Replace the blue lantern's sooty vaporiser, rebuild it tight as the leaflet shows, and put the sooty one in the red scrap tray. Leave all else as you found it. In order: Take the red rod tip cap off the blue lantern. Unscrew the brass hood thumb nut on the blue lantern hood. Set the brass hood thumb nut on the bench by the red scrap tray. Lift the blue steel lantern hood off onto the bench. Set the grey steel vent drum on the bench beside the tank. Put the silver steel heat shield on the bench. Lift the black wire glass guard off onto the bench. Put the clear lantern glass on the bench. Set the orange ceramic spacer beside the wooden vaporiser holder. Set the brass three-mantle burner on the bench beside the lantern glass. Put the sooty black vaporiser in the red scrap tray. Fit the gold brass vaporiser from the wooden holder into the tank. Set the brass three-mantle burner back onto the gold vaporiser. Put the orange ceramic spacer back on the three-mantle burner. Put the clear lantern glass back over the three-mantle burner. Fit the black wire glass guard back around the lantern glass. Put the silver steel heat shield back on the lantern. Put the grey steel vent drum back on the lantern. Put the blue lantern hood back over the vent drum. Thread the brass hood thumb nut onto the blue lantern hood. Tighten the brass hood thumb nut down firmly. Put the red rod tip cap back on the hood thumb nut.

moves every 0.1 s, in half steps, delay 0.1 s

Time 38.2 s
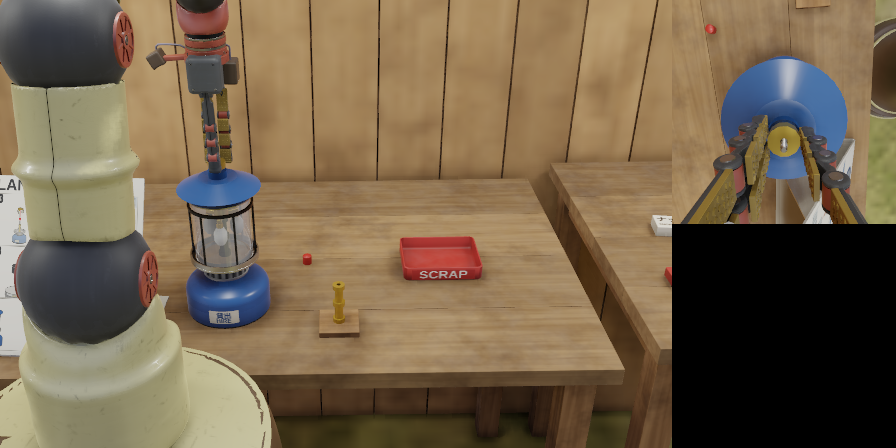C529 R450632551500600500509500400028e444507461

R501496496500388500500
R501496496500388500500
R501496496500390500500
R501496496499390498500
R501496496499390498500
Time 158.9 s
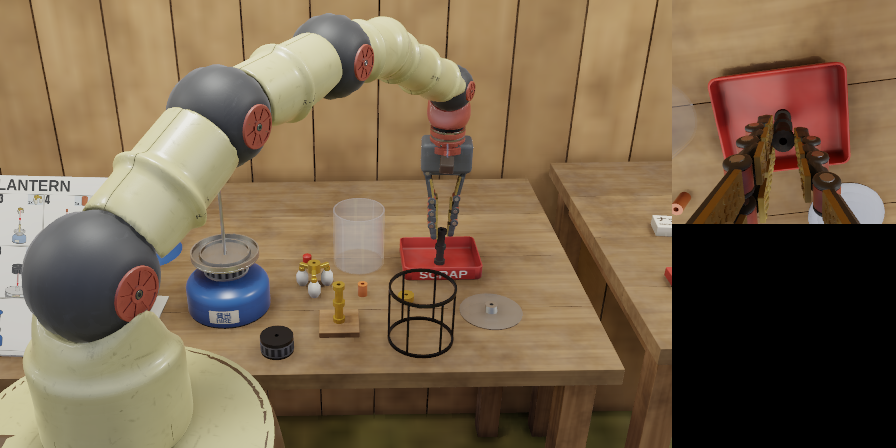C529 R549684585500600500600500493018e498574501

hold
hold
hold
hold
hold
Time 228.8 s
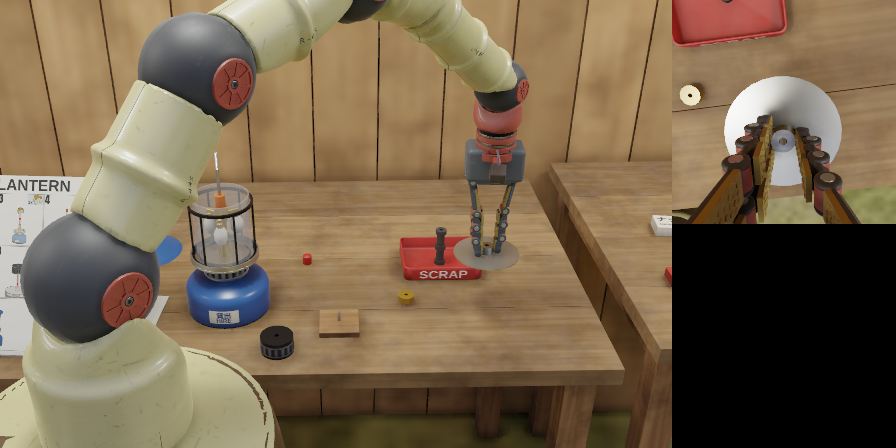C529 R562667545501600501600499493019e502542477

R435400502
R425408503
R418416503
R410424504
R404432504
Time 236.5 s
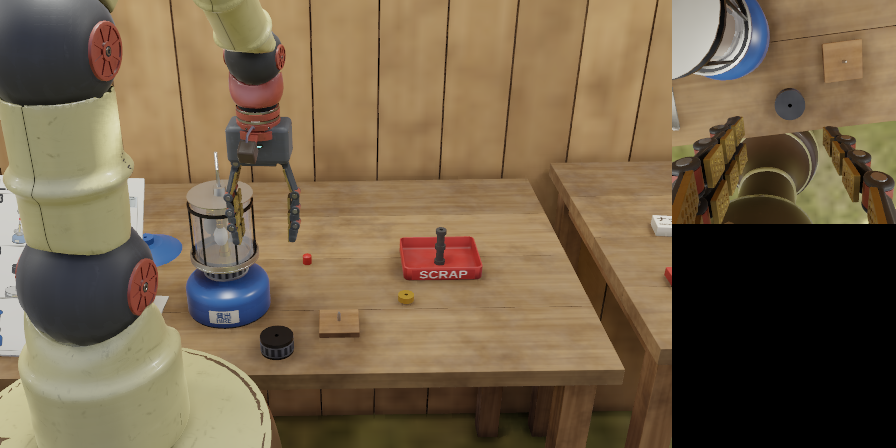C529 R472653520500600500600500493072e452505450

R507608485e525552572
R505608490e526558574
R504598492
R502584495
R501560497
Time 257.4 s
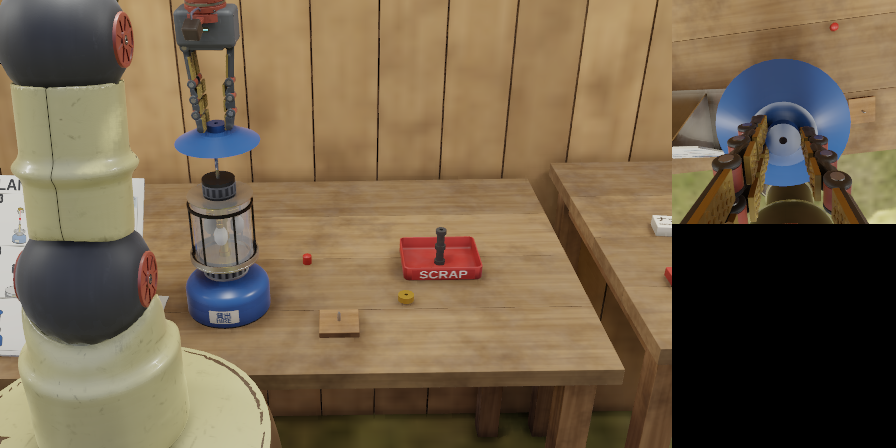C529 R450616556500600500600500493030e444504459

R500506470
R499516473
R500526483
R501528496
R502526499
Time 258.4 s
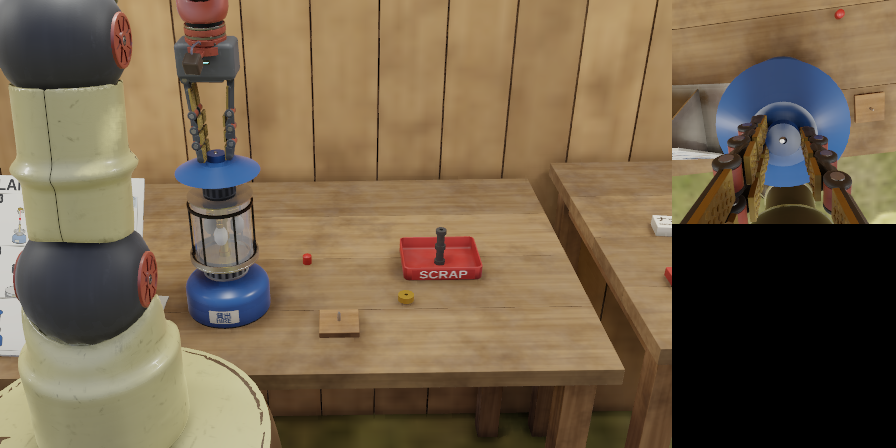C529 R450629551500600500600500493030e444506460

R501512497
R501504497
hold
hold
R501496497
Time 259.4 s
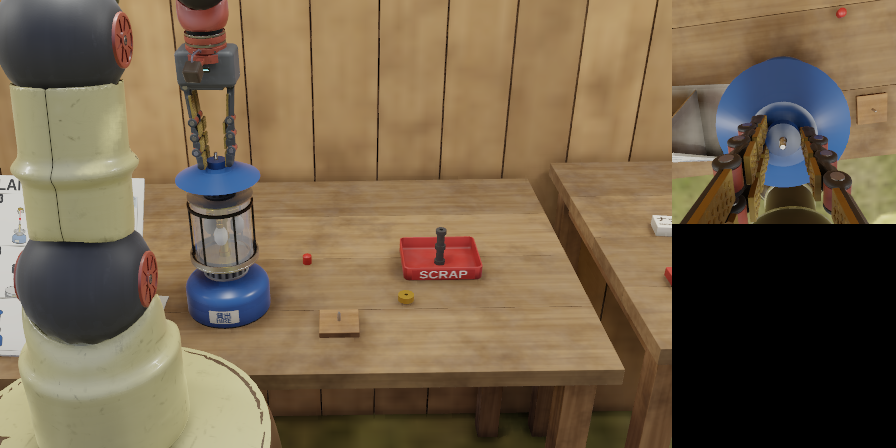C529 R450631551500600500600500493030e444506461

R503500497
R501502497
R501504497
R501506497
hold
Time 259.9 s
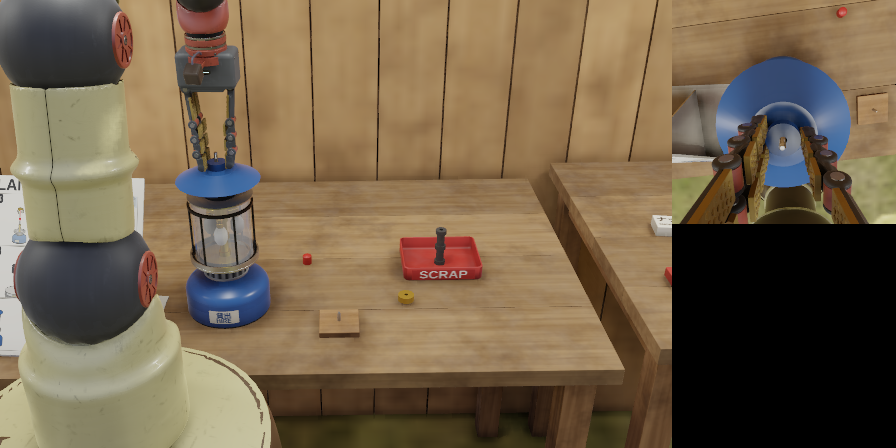C529 R450632551500600500600500493030e444507461

hold
R501496497
R501492497
R501490497
R501490497
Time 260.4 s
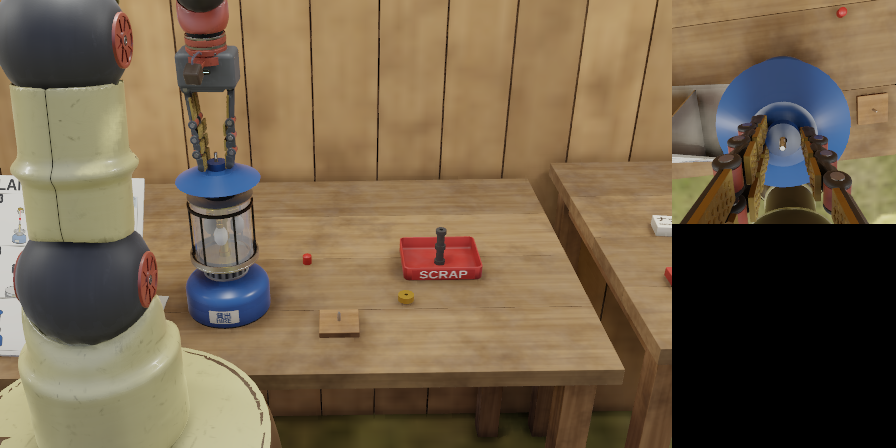C529 R450631551500600500600500493030e444507461

hold
R504496499
R504500499
R502502499
R501504497
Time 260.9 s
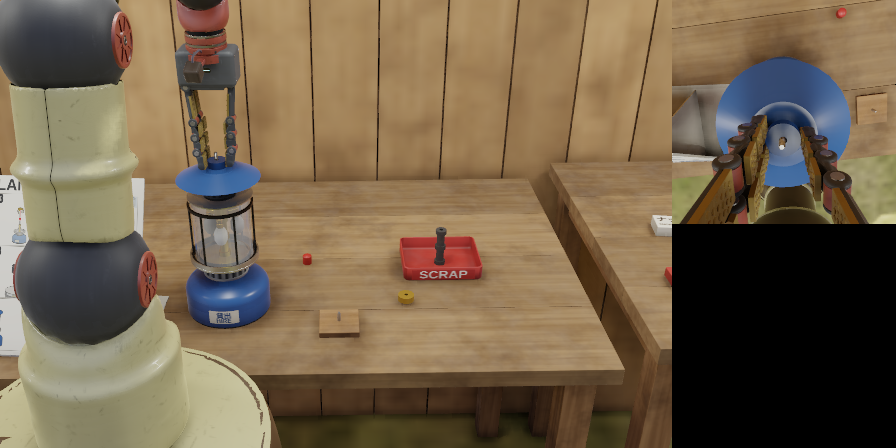C529 R450631551500600500600500493030e445507461

R501504497
hold
hold
R501496497
R501492497
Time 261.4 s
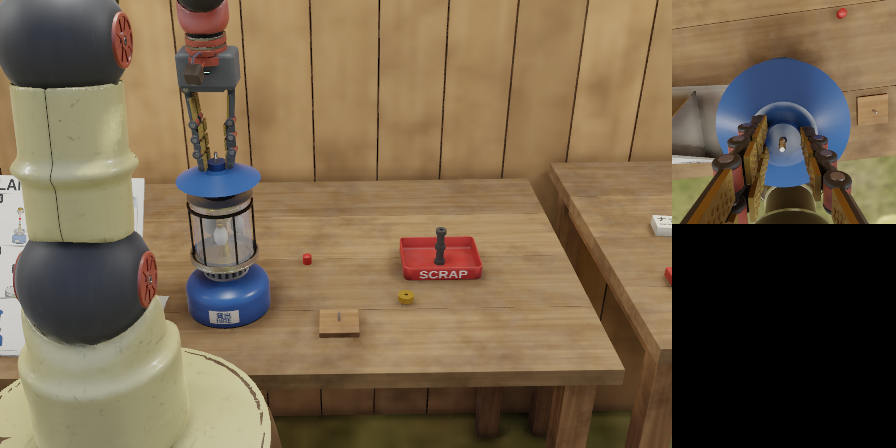C529 R450632551500600500600500493030e445507461

R502490495
R502490495
hold
hold
R501500497
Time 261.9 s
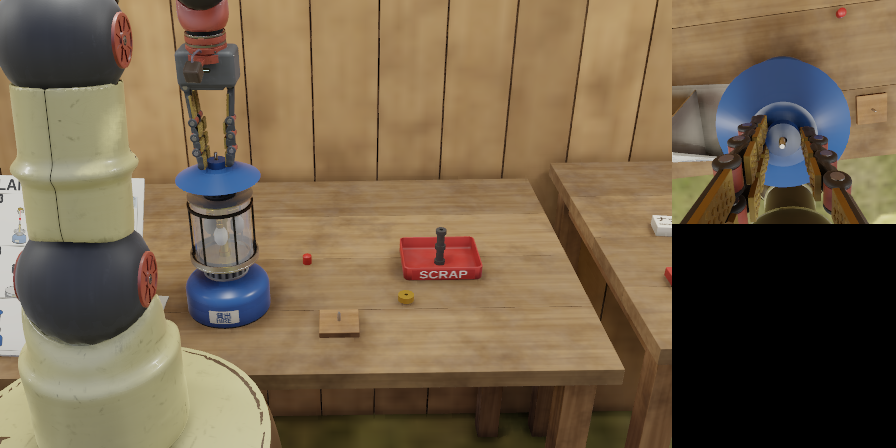C529 R450631551500600500600500493030e445506461

R501504497
R501506497
R501504497
hold
hold
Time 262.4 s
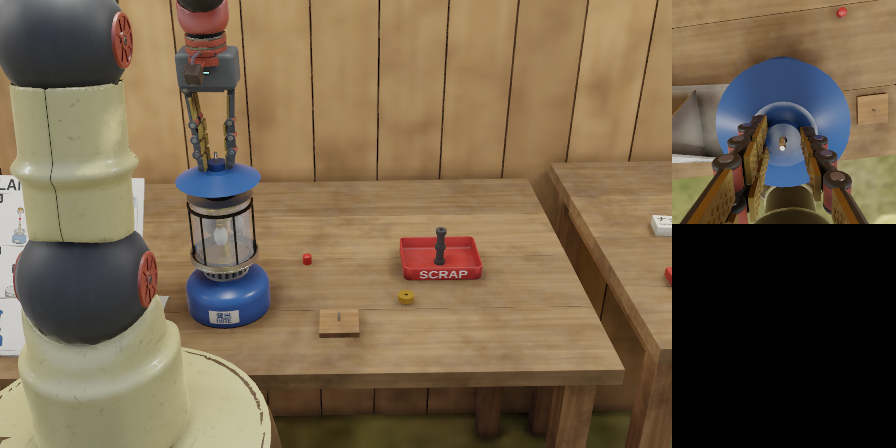C529 R450632551500600500600500493030e445507461

R501496497
R501490497
R501488497
hold
R503494497
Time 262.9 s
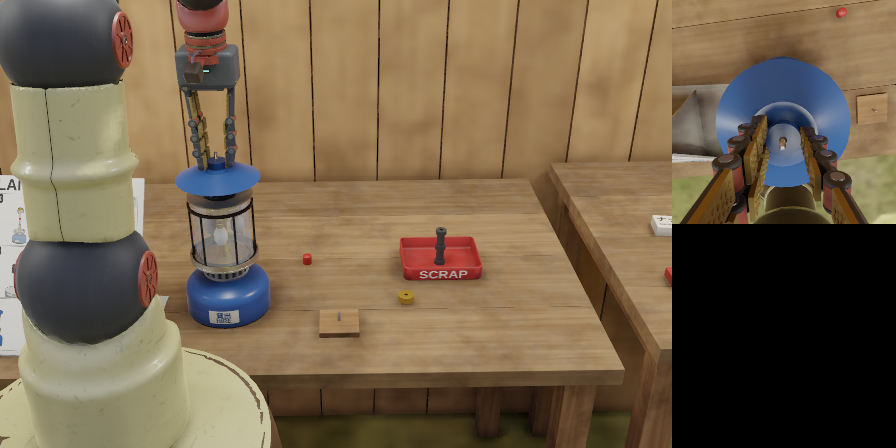C529 R450631551500600500600500493030e444507461

R502498499
R502500499
R502502499
R501504497
R501506497
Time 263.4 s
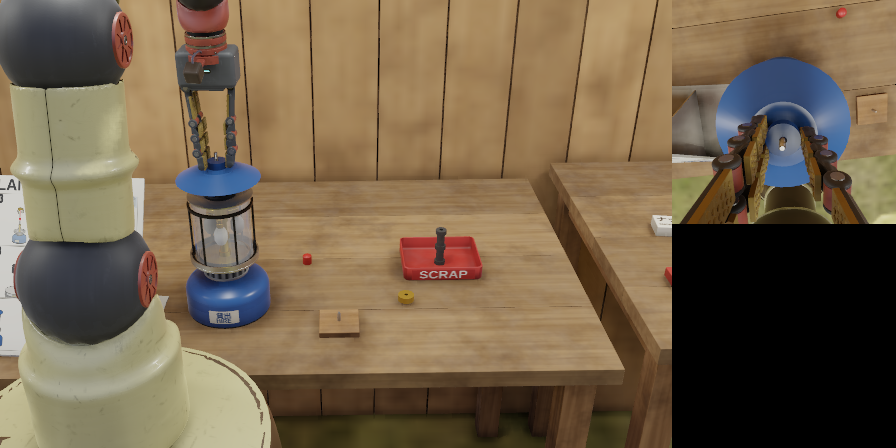C529 R450631551500600500600500493030e445507461

hold
hold
R501496497
R503490497
R502488495
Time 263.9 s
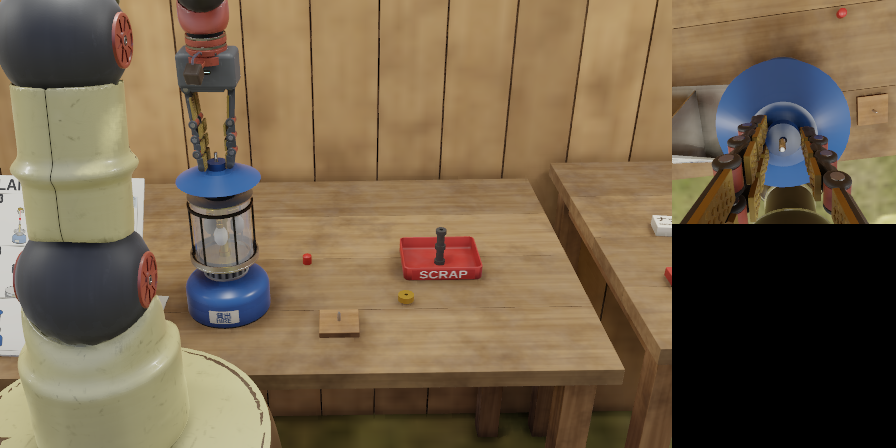C529 R450632551500600500600500493030e445507462

hold
hold
hold
R501500497
R501504497
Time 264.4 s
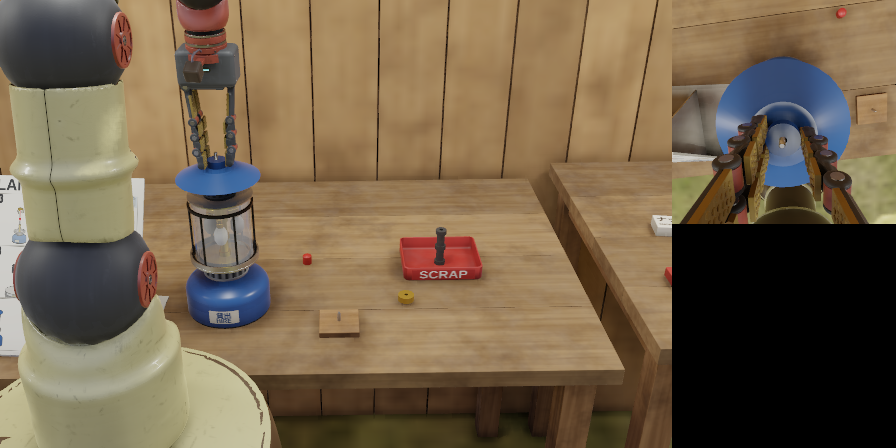C529 R450631551500600500600500493030e445506461

R501506497
R501504497
R501504497
hold
hold
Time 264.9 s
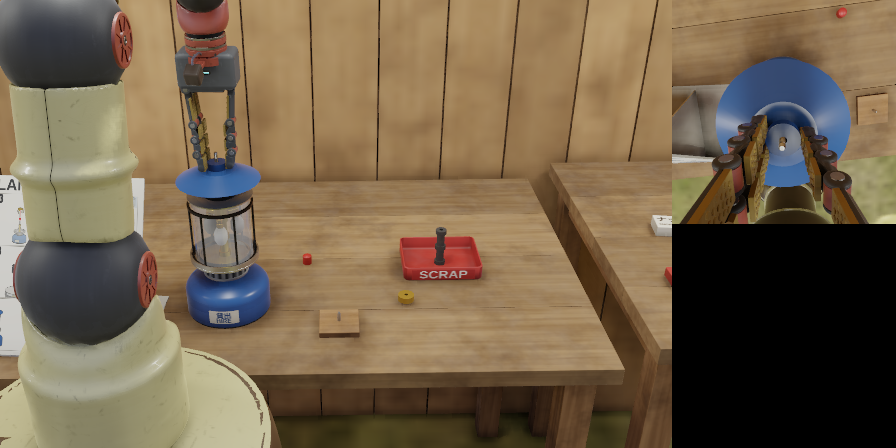C529 R450632551500600500600500493030e445507461

R501496497
R501492497
R501490497
R501490497
hold
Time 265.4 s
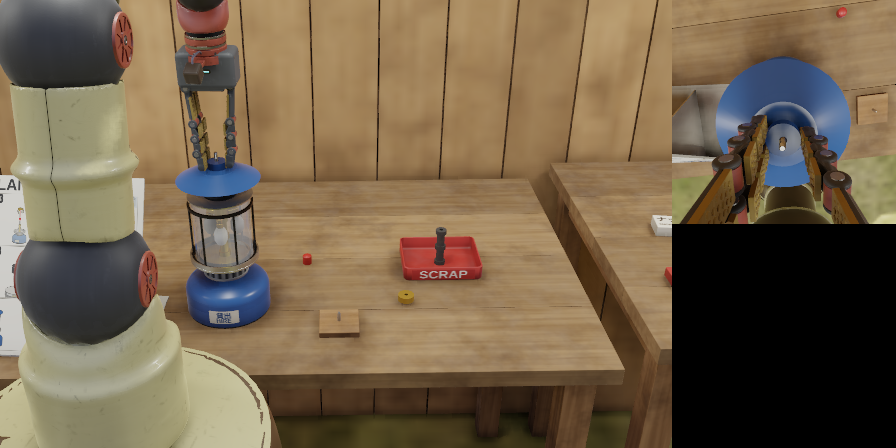C529 R450631551500600500600500493030e444507461

hold
R502500499
R502504499
R501504497
R503504497
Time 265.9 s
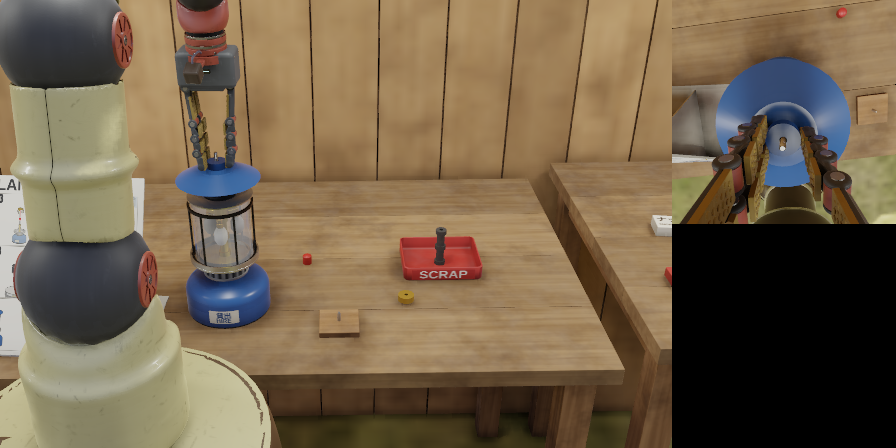C529 R450632551500600500600500493030e445507461

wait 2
R501496497
hold
R501498497
R501504497
R501508497
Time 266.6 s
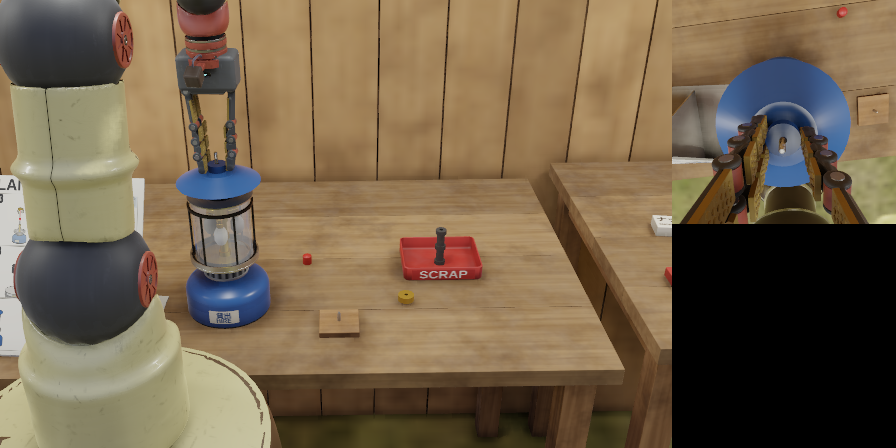C529 R450633551500600500600500493030e445507462

R501510497
R501508497502500499517
R503504497
hold
hold
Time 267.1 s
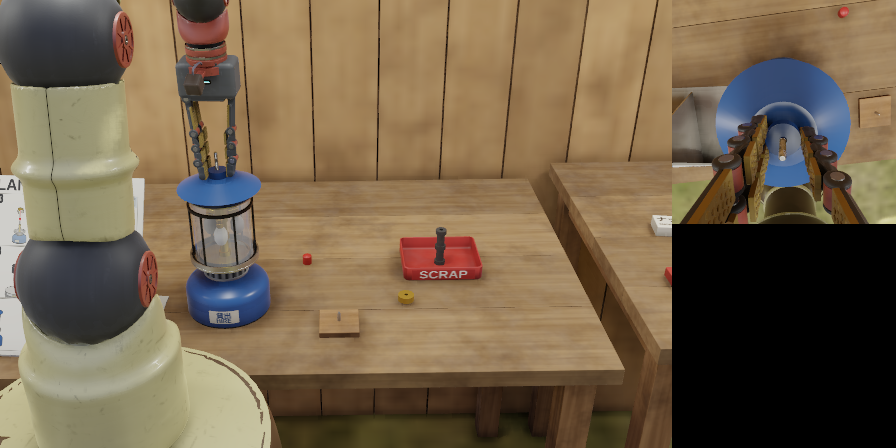C529 R450635551501600500600499493030e445508462

hold
hold
hold
hold
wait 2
R501474497
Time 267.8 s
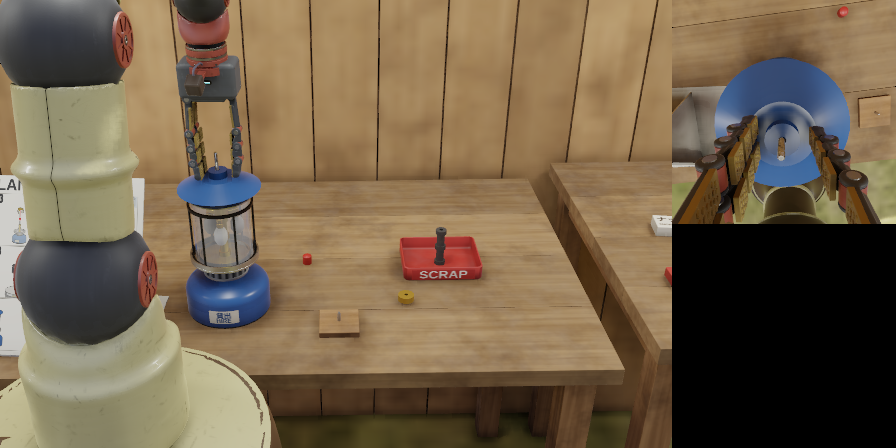C529 R450635551501600500600499493047e445508463

R503448497
R516424498
R537420498
R570446501
R601478503
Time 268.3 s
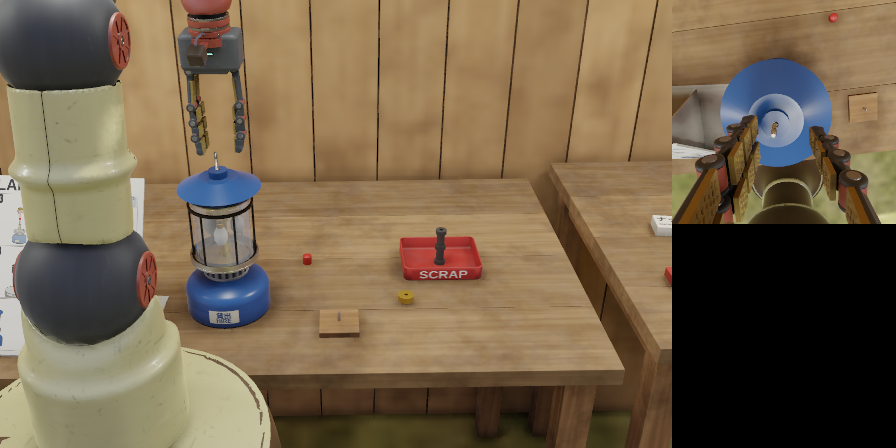C529 R453622551501600501600499493047e445504457

R615504502
R616510500
R612516499
R610522500
R608532500
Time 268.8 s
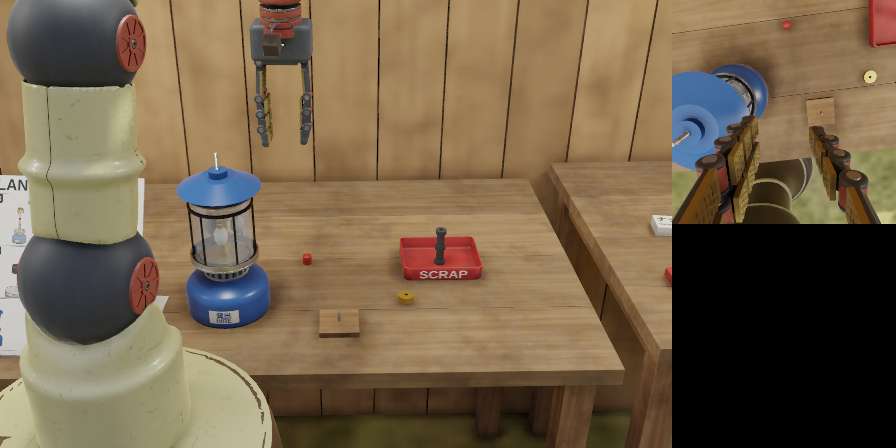C529 R482622552499600500600501493047e456506460

R606540499
R599552499
R593560499
R585572500
R574580500
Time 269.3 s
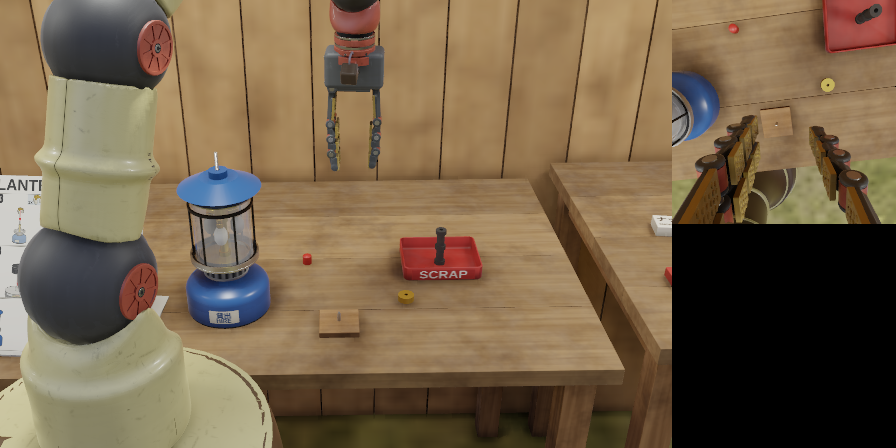C529 R509634552499600500600501493047e470515468

R563590499
R552596499
R542600500
R534604499
R523608498
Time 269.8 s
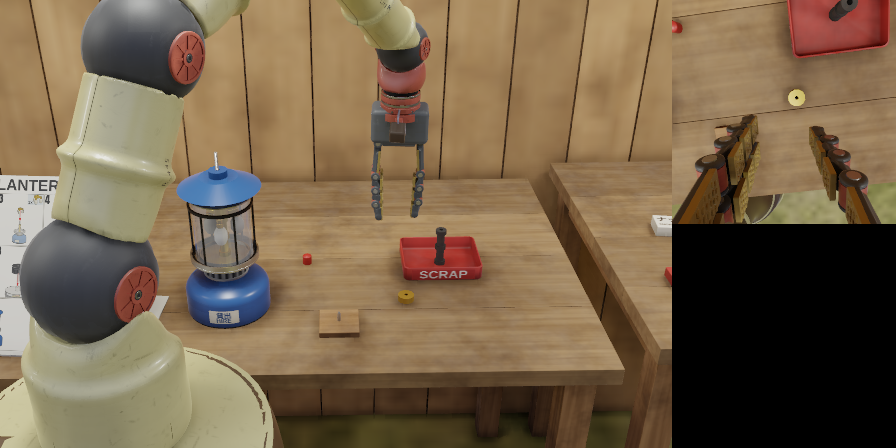C529 R526659553499600500600501493047e482529478

R516608498
R508600497
R503588497
R499562498
R497538499
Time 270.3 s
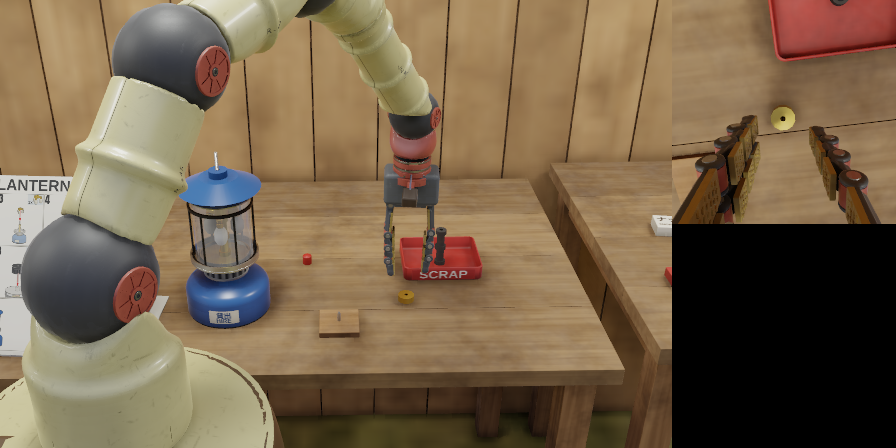C529 R531686553499600500600501493047e490545487

R497516499
hold
R497496499
hold
hold
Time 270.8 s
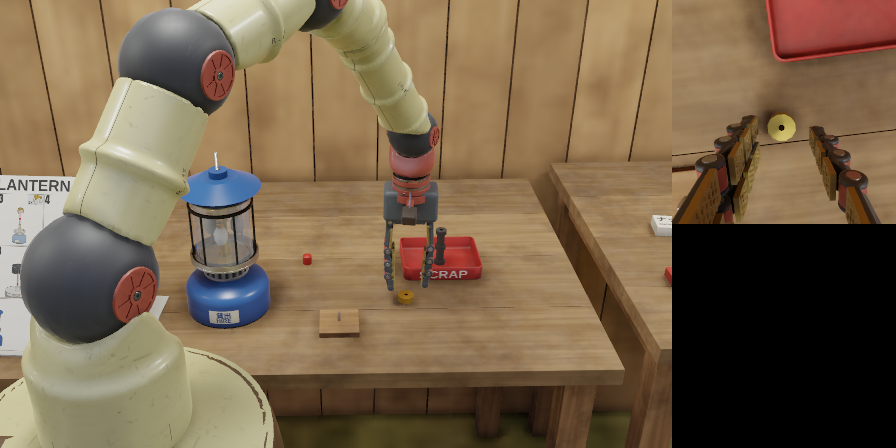C529 R531692553500600500600500493047e491549488

hold
R496496499
R494496500
hold
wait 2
R499508496
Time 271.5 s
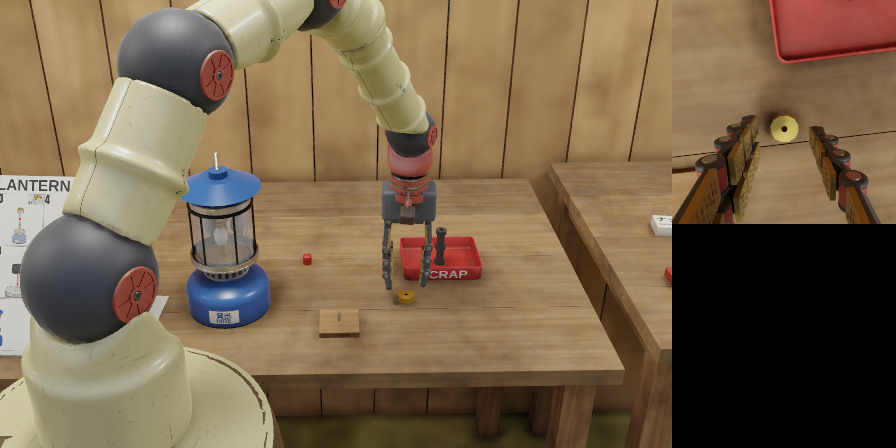C529 R530692553500600500600500493047e490549488

R499520496
R499530498
R500528500
R499522498
R499512498
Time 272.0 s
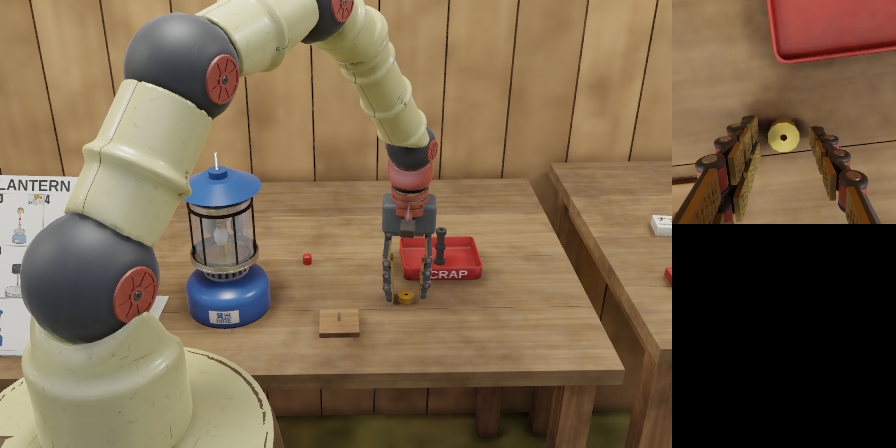C529 R530699553500600500600500493047e492553490

hold
R497498497
R497496499500500500472
hold
hold
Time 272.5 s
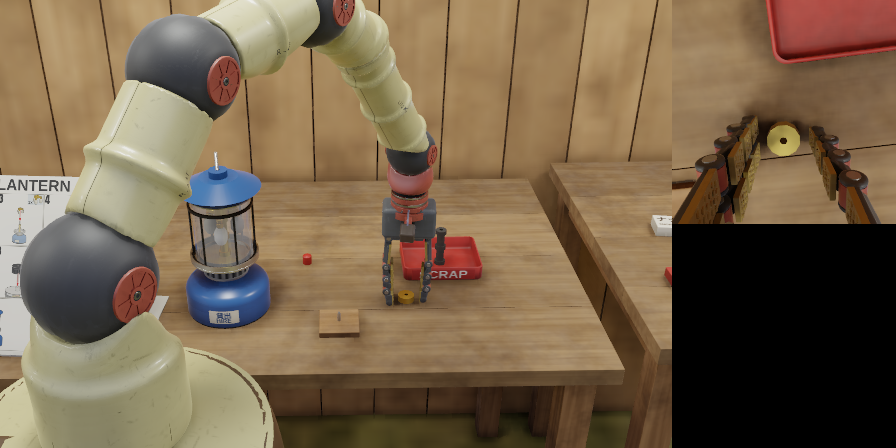C529 R530700553500600500600500493047e492554491

hold
hold
hold
hold
hold
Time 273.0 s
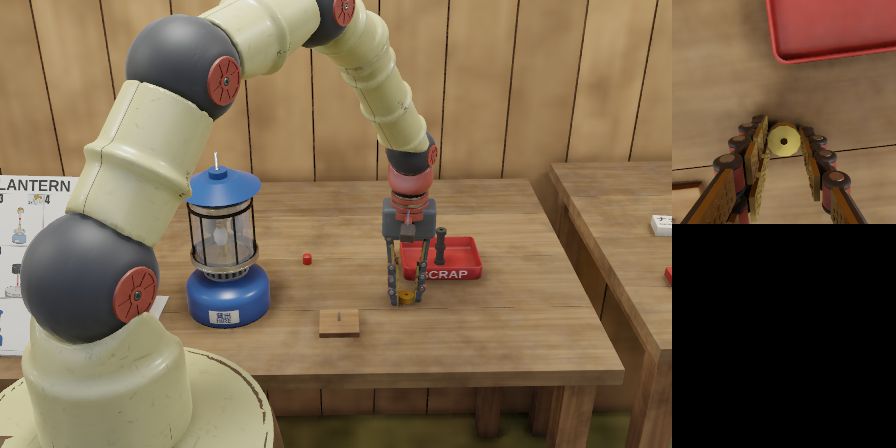C529 R530700553500600500600500493029e492554491

hold
hold
hold
hold
R497476499
R497452499500498500500
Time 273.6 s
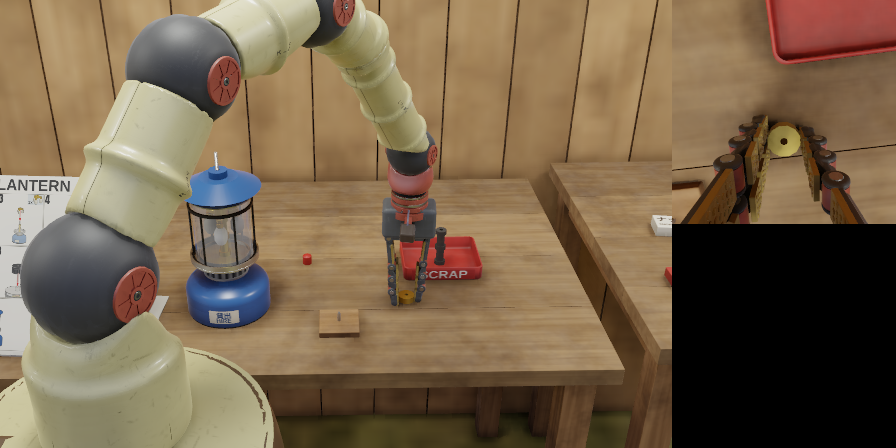C529 R530700553500600500600500493028e492554491

R497420499500490500500
R492402496500480500500
R489392498500474500500
R482392498498472501500
R476394498498472501500
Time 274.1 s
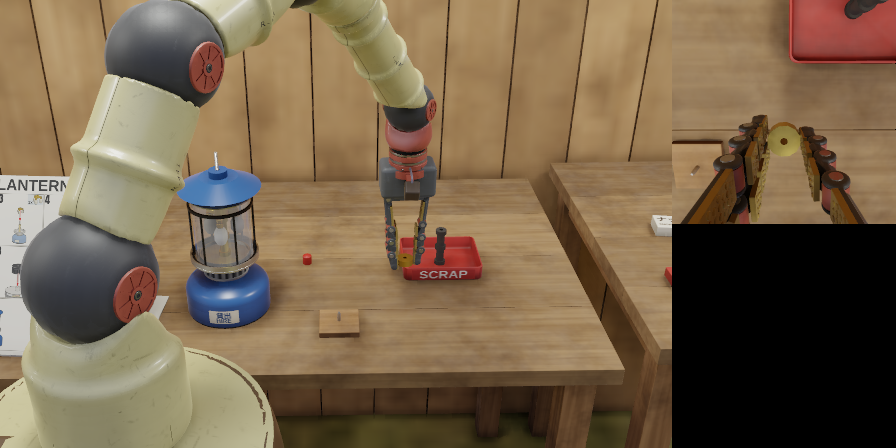C529 R529678553500600501600500508028e488541485

R470394498498472501500
R461396497498472501500
R453400498498472501500
R442406499500472500500
R434410498500472500500
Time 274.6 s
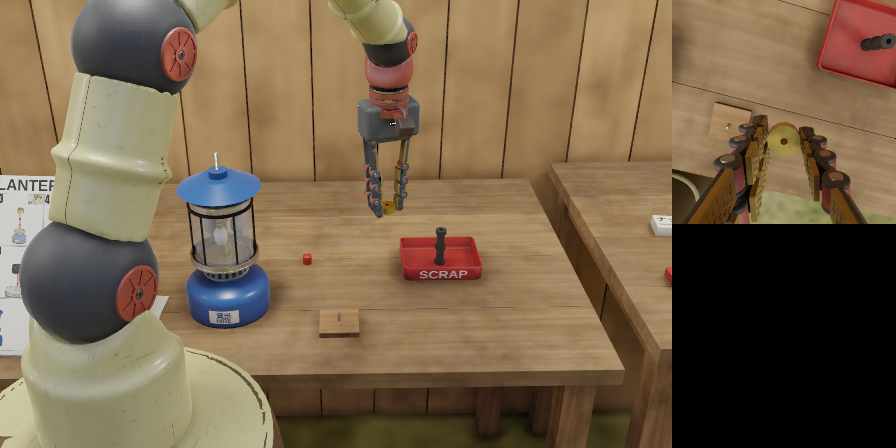C529 R519651553500600500594499533028e478525476

R427418496498472501500
R420426496498472501500
R412434497498474501500
R406442497499474503500
R401450496499472503500
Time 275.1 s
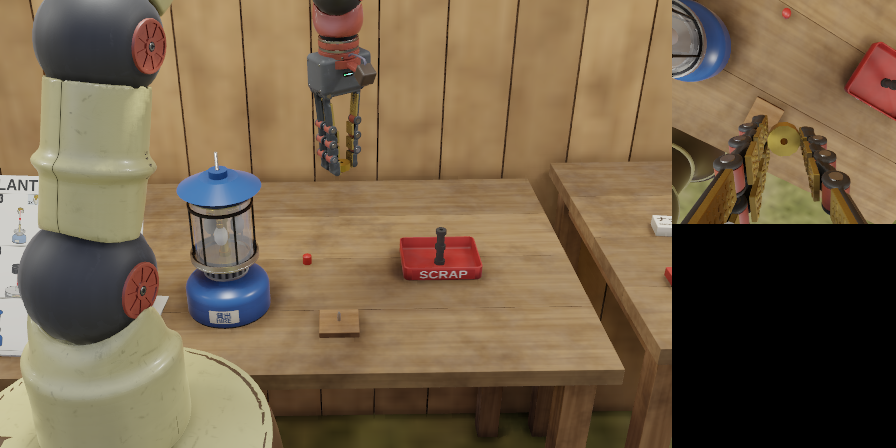C529 R499632552501600500583499556028e465513467

R399458497501472502500
R395466496500472500500
R393470497498472501500
R393478497499472503500
R397484498501472502500
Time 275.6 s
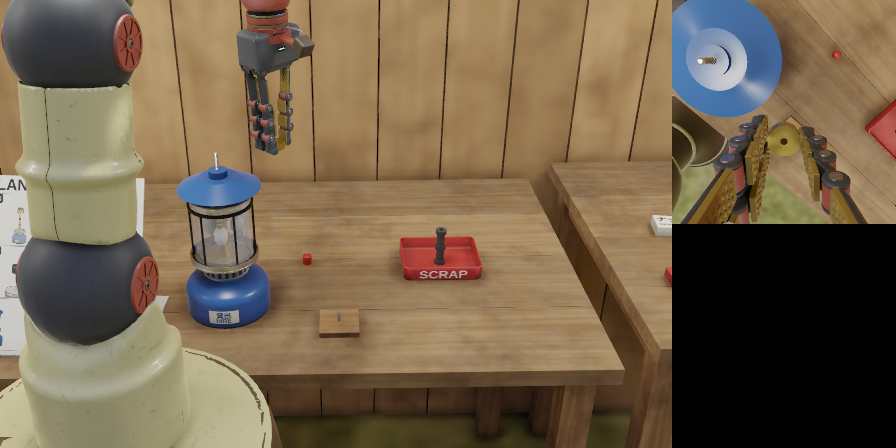C529 R472623552501600500566499575028e453506460

R407488494501472502500
R420490496499474503500
R442494497499474503500
R463498498501474502500
R484498497501484502500
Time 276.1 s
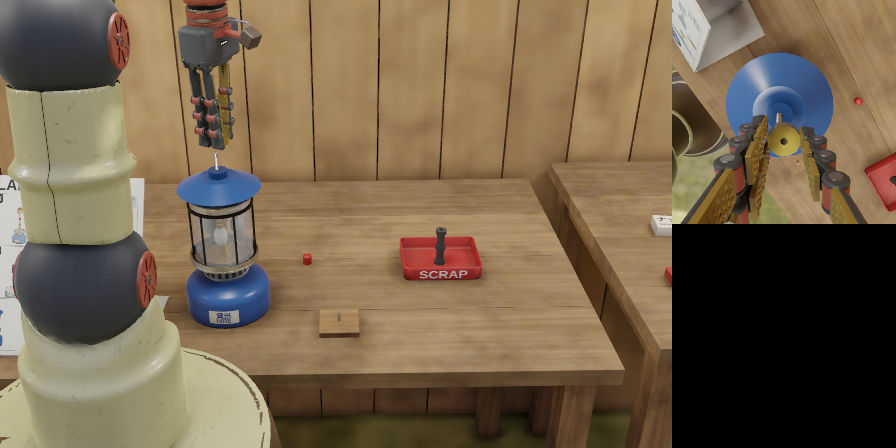C529 R451621551501600500545500589028e445504457

hold
hold
hold
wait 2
R503496497
R505496496
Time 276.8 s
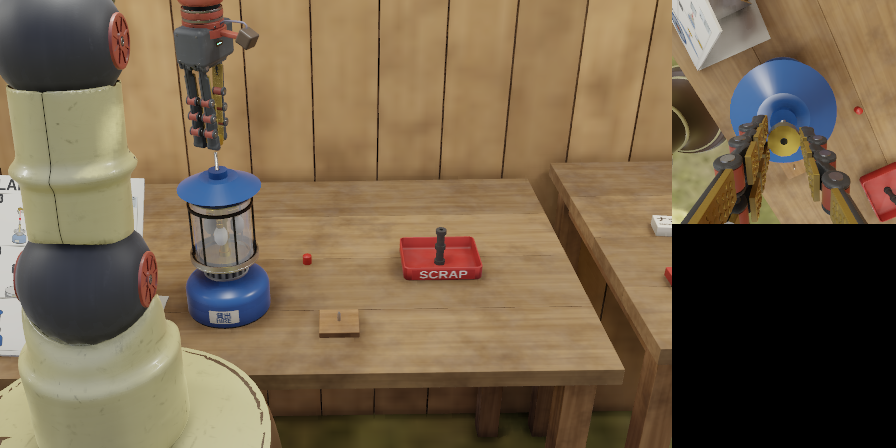C529 R449621551500600500541500591028e444504457

hold
hold
hold
R501506497
R501512497
R501512497
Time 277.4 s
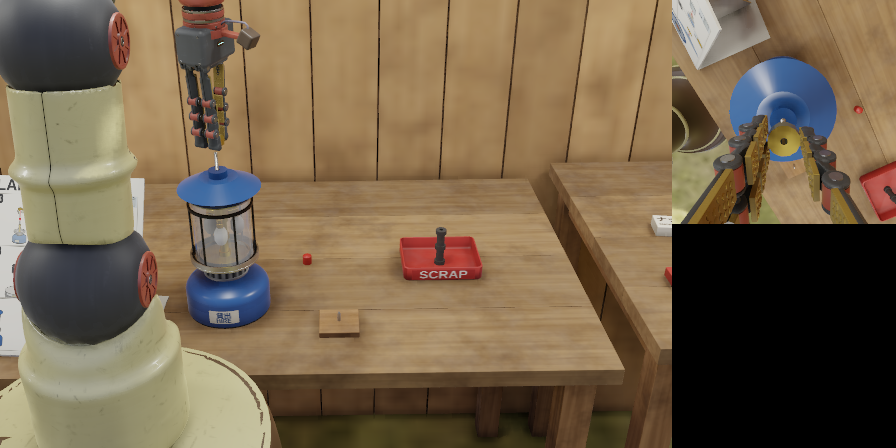C529 R450622551500600500541500591028e444504457

R501508497
R501506497
R503504497
R503502497
hold
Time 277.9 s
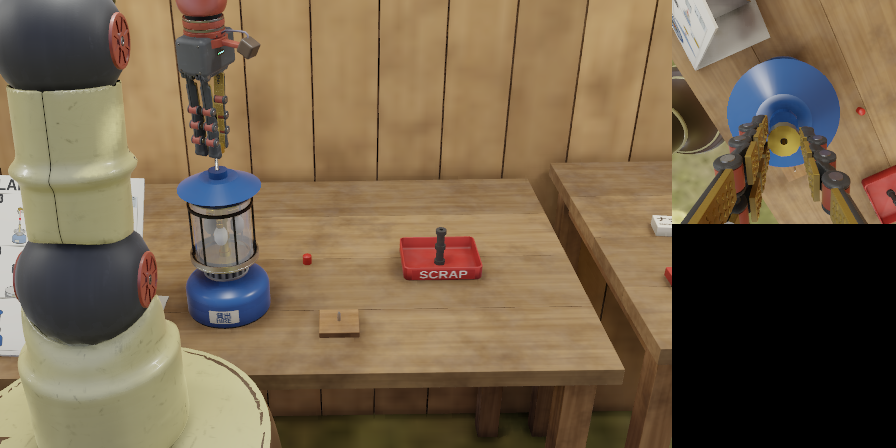C529 R450625551500600500541500591028e444505458

hold
R502502499500482500500
R502508499500466500500
R502514499500462500500
R504516499502462499500
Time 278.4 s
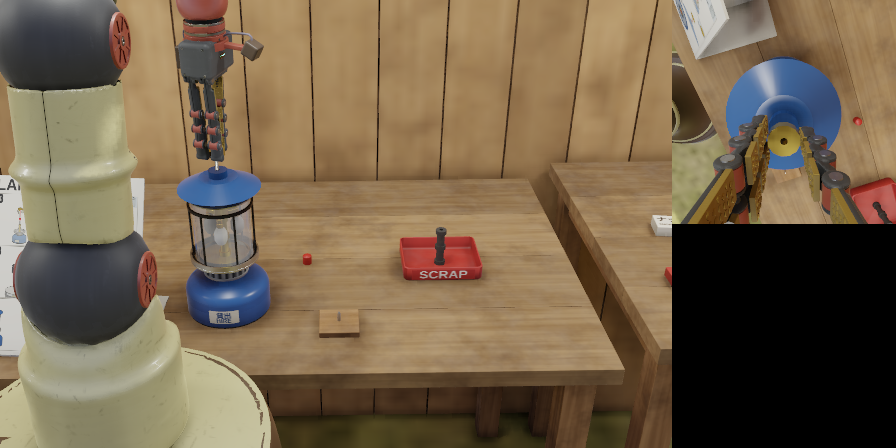C529 R450627551500600500526500596028e444506459

R503514497502462499500
R501508497502462499500
R502504499500462500500
R502504499500458500500
R504502499500438500500
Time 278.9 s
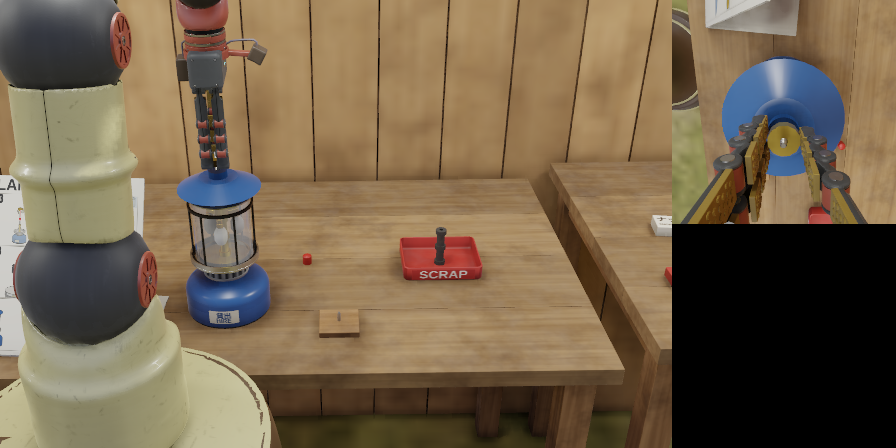C529 R450630551500600500491500600028e444507460

R503500497502416499500
R504496499502404499500
R501498497502400499500
R501498497499400498500
R502498499500414500500
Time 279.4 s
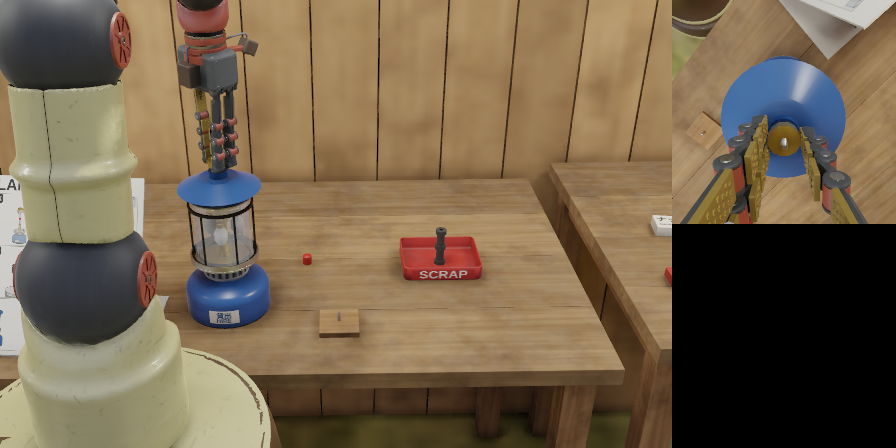C529 R450631551500600500422500563029e445507461

R501500497500486500500
R503498497502564499500
R503498497500604500500
R504498499501612502500
R504498499501612502500
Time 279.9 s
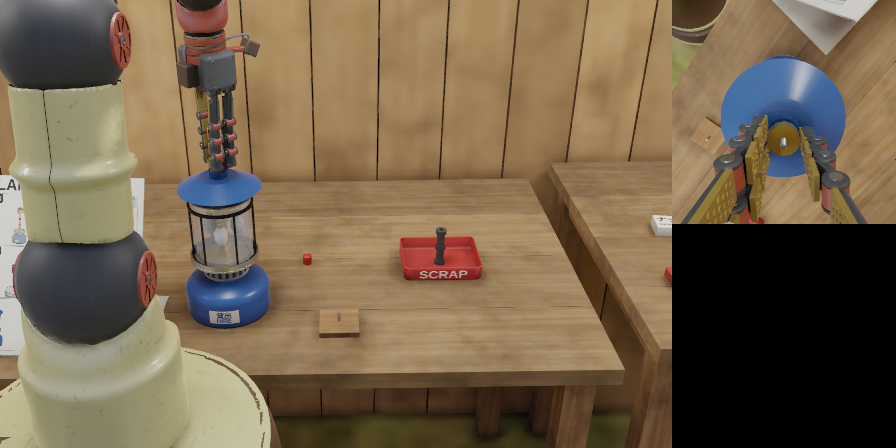C529 R450631551500600500442500582028e444507461

R504498499501610502500
R504498499501610502500
R502498499500612500500
R502498499500612500500
R504498499500610500500
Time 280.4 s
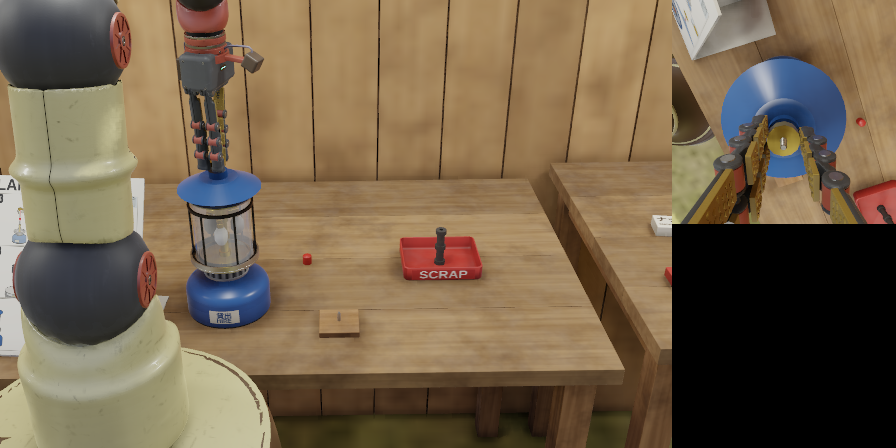C529 R450631551500600500541500591028e444507461

R504498499503610501500
R504498499503612501500
R504498499500612500500
R504498499500612500500
R504498499501610502500
